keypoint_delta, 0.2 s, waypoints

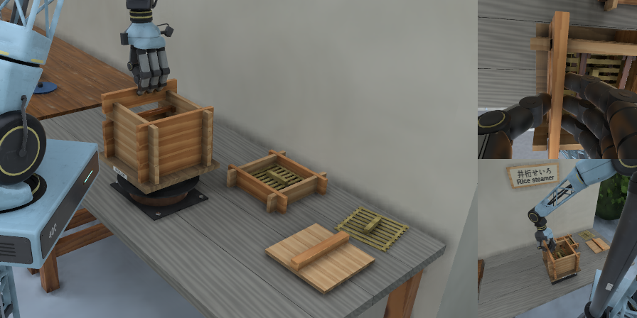R -227 541 1452, 6 100 -7, 67 -10 -74, 9, tips 0 -18 176, 30 14 178, 0 14 178, -30 14 178. Base. Camera 847, 3 46 89, 100 -6 0

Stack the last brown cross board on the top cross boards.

R499502500506500494494502507t500514495i500491497m500494497r500492497 B500500500
